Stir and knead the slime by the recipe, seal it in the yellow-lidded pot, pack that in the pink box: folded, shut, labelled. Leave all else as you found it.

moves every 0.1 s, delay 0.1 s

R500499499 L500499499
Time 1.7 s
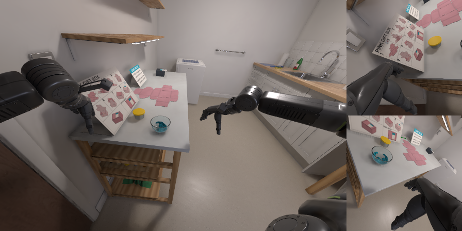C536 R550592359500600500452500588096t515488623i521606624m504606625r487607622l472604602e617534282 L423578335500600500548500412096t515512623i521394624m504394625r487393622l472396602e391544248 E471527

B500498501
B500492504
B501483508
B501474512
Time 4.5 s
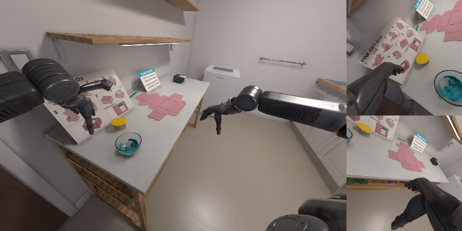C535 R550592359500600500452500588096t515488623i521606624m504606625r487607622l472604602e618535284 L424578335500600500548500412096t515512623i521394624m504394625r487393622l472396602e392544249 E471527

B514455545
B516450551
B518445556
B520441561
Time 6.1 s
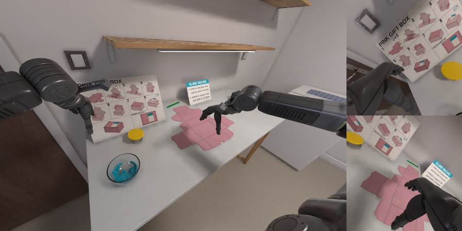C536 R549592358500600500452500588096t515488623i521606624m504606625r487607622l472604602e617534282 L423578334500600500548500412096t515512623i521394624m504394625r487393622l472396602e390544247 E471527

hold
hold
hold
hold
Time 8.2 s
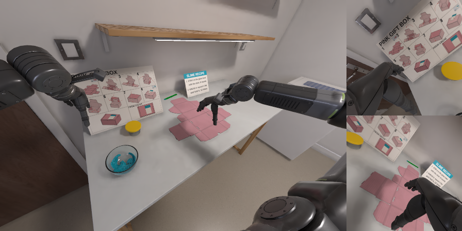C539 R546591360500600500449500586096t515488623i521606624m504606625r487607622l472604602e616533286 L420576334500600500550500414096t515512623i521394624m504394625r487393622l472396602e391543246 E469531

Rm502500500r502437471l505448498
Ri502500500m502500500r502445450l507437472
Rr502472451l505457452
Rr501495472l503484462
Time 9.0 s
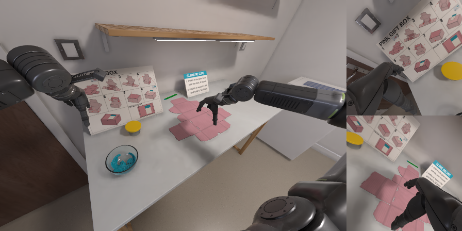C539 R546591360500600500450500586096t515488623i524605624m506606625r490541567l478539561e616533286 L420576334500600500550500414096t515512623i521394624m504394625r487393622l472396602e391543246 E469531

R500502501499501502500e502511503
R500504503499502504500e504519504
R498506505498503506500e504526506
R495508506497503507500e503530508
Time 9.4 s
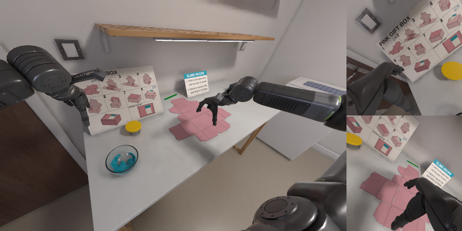C539 R546592361497600499451500587096t515488623i524605624m506606625r490540566l478539560e617537287 L420576334500600500550500414096t515512623i521394624m504394625r487393622l472396602e391543246 E469531

R491512507496502508500e501536511
R485513508496502509500e498538513
R477515508495501509500
R468514508495499509500e486545523
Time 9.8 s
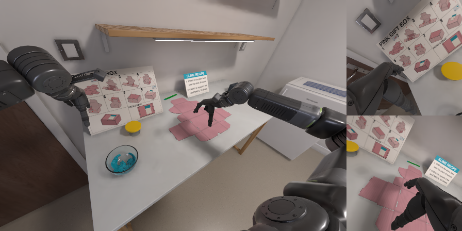C539 R541597365483598493455499589096t515488623i524605624m506606625r490540566l478539560e616555293 L420576333500600500550500414096t515512623i521394624m504394625r487393622l472396602e390543246 E469531

R459512508495497509500e479539527
R449509506495495508500e471536531
R440506503495493506500e464533534
R433500501497491505500e456527536
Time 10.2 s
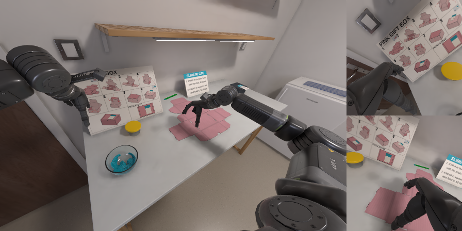C539 R522603368472595483450501587096t515488623i524605624m506606625r490540566l478539560e604571306 L420576333500600500550500414096t515512623i521394624m504394625r487393622l472396602e390543246 E469531

R429495497499489502500e451518536
R428491493501488500500e448510534
R426487489503487497500e444500533
R430484487506486495500e444492529
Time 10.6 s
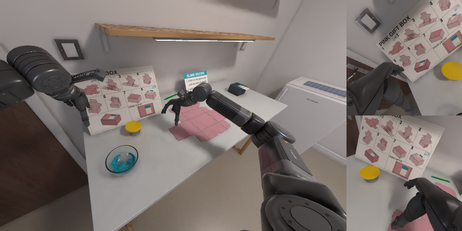C539 R493601366474594477436501577096t515488623i524605624m506606625r490540566l478539560e583576320 L420576333500600500550500414096t515512623i521394624m504394625r487393622l472396602e391542245 E469531

R435482485509486493500e446485524
R442482484510487492500e449481519
R451482484511488492500e454479514
R459482485511490493500e458479510
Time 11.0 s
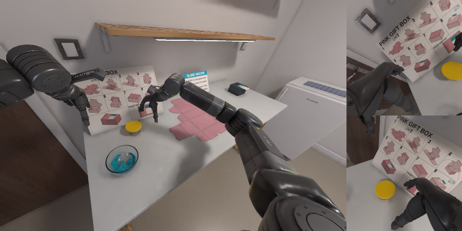C539 R468595361488598484423500563096t515488623i524605624m506606625r490540566l478539560e562568328 L421576333500600500550500414096t515512623i521394624m504394625r487393622l472396602e391542245 E469531

R466484487510491493500e465480506
R474486490509493494500e472483503
R482490492507495496500e480487502
R489493495504498498500
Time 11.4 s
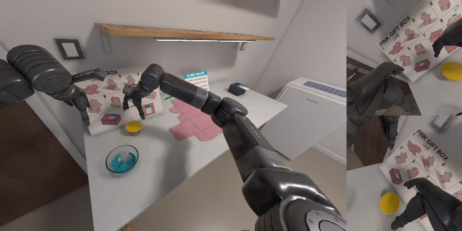C539 R455589357499600497415500553096t515488623i524605624m506606625r490540566l478539560e550561330 L421576333500600500550500414096t515512623i521394624m504394625r487393622l472396602e391542246 E469531

R495497497502499499500
hold
hold
hold
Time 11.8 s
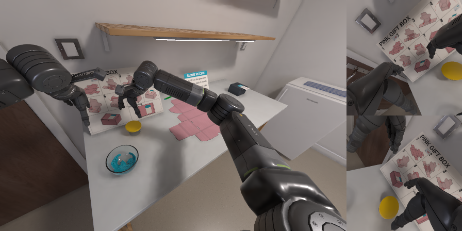C539 R453588356500600500415500552096t515488623i524605624m506606625r490540566l478539560e549560330 L421576333500600500550500414096t515512623i521394624m504394625r487393622l472396602e391542245 E469531

hold
R500498498
R500497498
hold
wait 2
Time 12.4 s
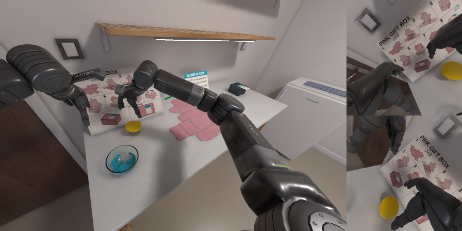C539 R453587356500600500415500552096t515488623i524605624m506606625r490540566l478539560e549560330 L421576333500600500550500414096t515512623i521394624m504394625r487393622l472396602e391542245 E469531

R500513497 L494502477501505500500
R500528495 L487505456502510501500
R500536495 L482506444503512501500
R499532497 L483505444503512501500
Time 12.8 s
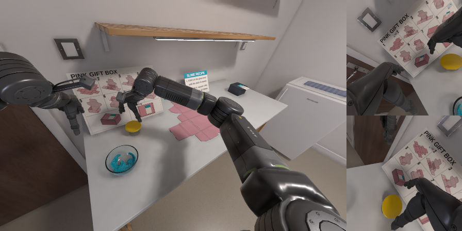C539 R453597355500600500415500552096t515488623i524605624m506606625r490540566l478539560e550565330 L417578319499600503541503409096t515512623i521394624m504394625r487393622l472396602e381546232 E469531

R500521499 L484506445503512501500e472509440
L484507446502513501500
R501499500 L484506445502513500500
L485506448502511500500
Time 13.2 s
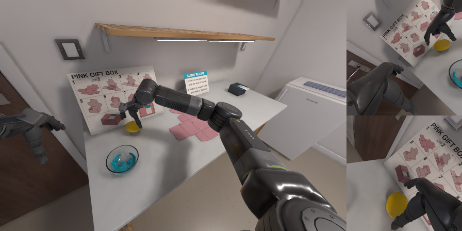C539 R453603355500600500415500552096t515488623i524605624m506606625r490540566l478539560e550568330 L410581297498600507524508403096t515512623i521394624m504394625r487393622l472396602e371550206 E469531

L491503467501507500500
hold
hold
hold
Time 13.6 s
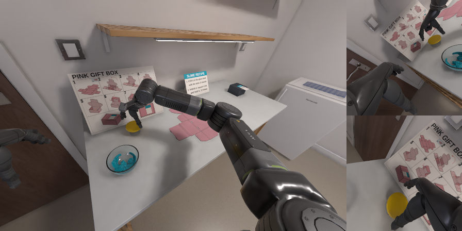C539 R453603355500600500415500552096t515488623i524605624m506606625r490540566l478539560e550568330 L407582290499600509518509402096t515512623i521394624m504394625r487393622l472396602e370552196 E469531

L501499499
hold
L501498497
R502498499 L501497497
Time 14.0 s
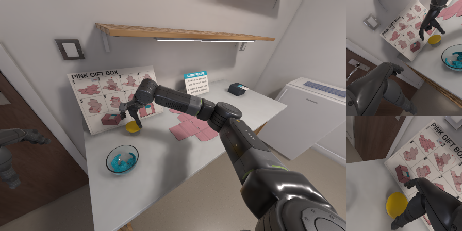C539 R453603355500600500415500552096t515488623i524605624m506606625r490540566l478539560e550568330 L407582289499600508518508402096t515512623i521394624m504394625r487393622l472396602e370552196 E469531

hold
hold
hold
R500514500t500504501i500493501m500496500
R500526501t500505501i500492501m500495500
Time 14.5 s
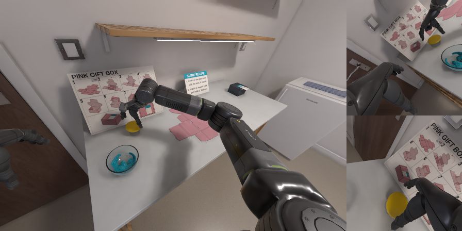C539 R453603355500600500415500552096t515488623i524605624m506606625r490540566l478539560e551569330 L407582289499600508518508402096t515512623i521394624m504394625r487393622l472396602e370552196 E469531

R501523501t500504501i500493501m500495500
Rt500506501i500495500m500495500
Rt500506500i500495500m500495500
Rm500495500
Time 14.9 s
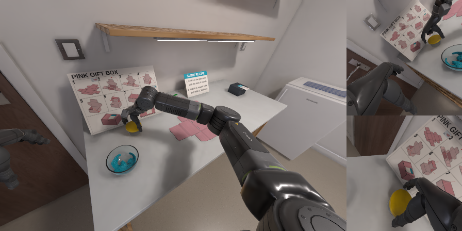C539 R453610356500600500415500552088t515494625i524595626m506600625r490540566l478539560e551571329 L407582289499600508518508402096t515512623i521394624m504394625r487393622l472396602e370552196 E469531

Rt500504500i500496500m500495500
Rt500505500i500495500m500495500
Rt500506500m500495500
Rt499500500i500501500m500495500
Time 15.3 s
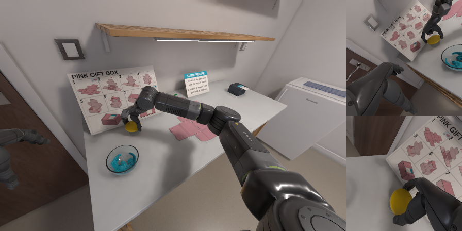C539 R453610356500600500415500552077t515500624i524591625m506593625r490540566l478539560e551572330 L407582289499600508518508402096t515512623i521394624m504394625r487393622l472396602e370552196 E469531

Rt500499500i500501500m500495500
Rt500507501i500497500m500498500l501500499
Rt501524500i499489500m500492499r500500498l501500497
Rt502538497i499483500m500486498r500500497
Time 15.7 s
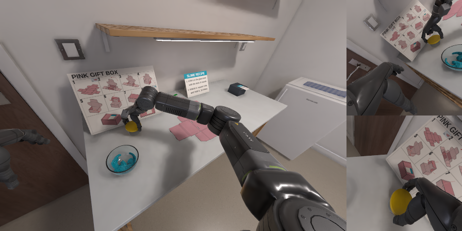C539 R453610356500600500415500552074t515501625i524590625m506591625r490540566l479539559e551572330 L407582289499600508518508402096t515512623i521394624m504394625r487393622l472396602e370552196 E469531

Rt502540495i498481500m500482498r500500497
Ri498480499m500481497r500500497l501500497
Rr500500497
hold
Rr500500497l500500498
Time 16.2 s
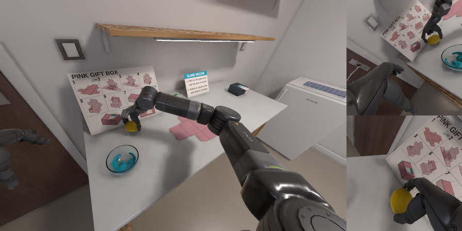C539 R453610356500600500415500552072t515503625i524590625m506591625r490540561l479539555e551572330 L407582289499600508518508402096t515512623i521394624m504394625r487393622l472396602e370552196 E469531

hold
Rr500501497l500500498
hold
Rr500501498l500501498
hold
R501500500
Rr500501499l500501499
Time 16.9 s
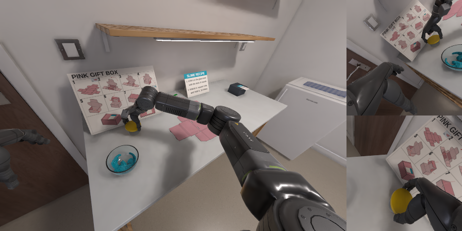C539 R453610356500600500415500552072t515503625i524590625m506591625r490541557l478540552e551572330 L407582289499600508518508402096t515512623i521394624m504394625r487393622l472396602e370552196 E469531

hold
hold
R501490500r499502499l500501499e500493501
R501480500e499488502
R501469500e498485502
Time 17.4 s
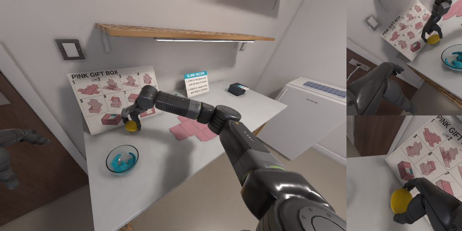C539 R453607356500600500415500552072t515503625i524590625m506591625r490543556l478542551e551569330 L407582289499600508518508402096t515512623i521394624m504394625r487393622l472396602e370552196 E469531

R502465498e498485502
R508462497500501500500e503483501
R518464496500502500500e513484500
R535475495500505500500
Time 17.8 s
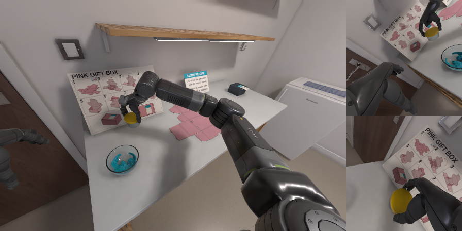C539 R456593355500600500415500553072t515503625i524590625m506591625r490543556l478542550e553563330 L407582289499600508518508402096t515512623i521394624m504394625r487393622l472396602e370552196 E469531

R551488492500507500500
R560495491500507500500
R562496490499507500500
R561496490499507500500
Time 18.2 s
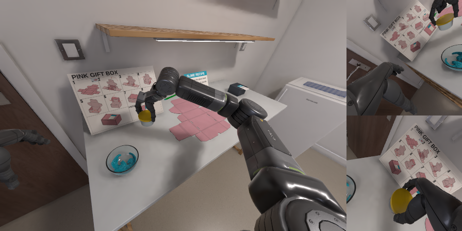C539 R475589353500600501420499560072t515503625i524590625m506591625r490543556l478542550e568562328 L407582289499600508518508402096t515512623i521394624m504394625r487393622l472396602e370552196 E469531

R560496490500508500500
R560496489500508499500
R556496490499507499500
R536497494499504500500
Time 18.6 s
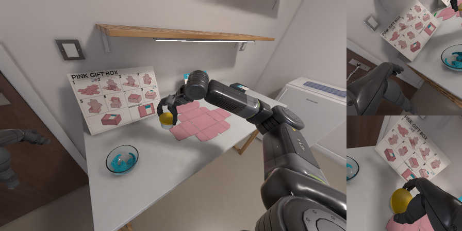C539 R503588348500600501428499570072t515503625i524590625m506591625r490543556l478542550e595561316 L407582289499600508518508402096t515512623i521394624m504394625r487393622l472396602e369552196 E469531

R514499497
hold
hold
hold
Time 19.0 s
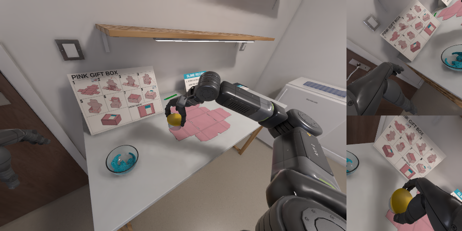C539 R506588348500600500429500571072t515503625i524590625m506591625r490543556l478542550e598561313 L407582289499600508518508402096t515512623i521394624m504394625r487393622l472396602e369552196 E469531

hold
hold
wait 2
B500499500
B501495500
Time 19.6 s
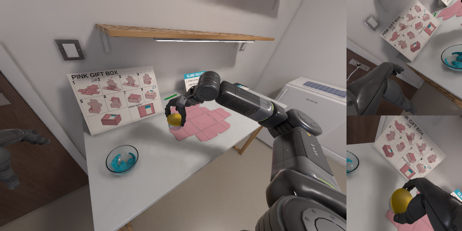C539 R506588348500600500429500571072t515503625i524590625m506591625r490543556l478542550e598561314 L407582289499600508518508402096t515512623i521394624m504394625r487393622l472396602e369552196 E469531

B502489500
B503483500
B505476500
B506470500
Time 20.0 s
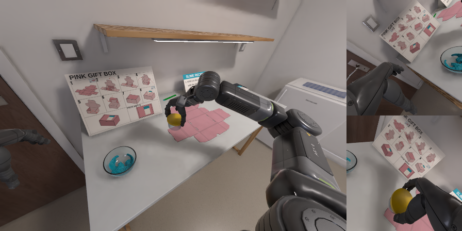C539 R506588348500600500429500570072t515503625i524590625m506591625r490543556l478542550e599561315 L407582289499600508518508402096t515512623i521394624m504394625r487393622l472396602e371552198 E469531

B507464500
B508459499
B509454499
B510449500
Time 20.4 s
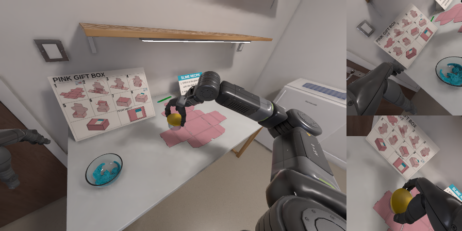C539 R506588348500600500429500571072t515503625i524590625m506591625r490543556l478542550e598561314 L407582289499600508518508402096t515512623i521394624m504394625r487393622l472396602e370552196 E469531

B511445500
B511441500
B512437499
B513434500
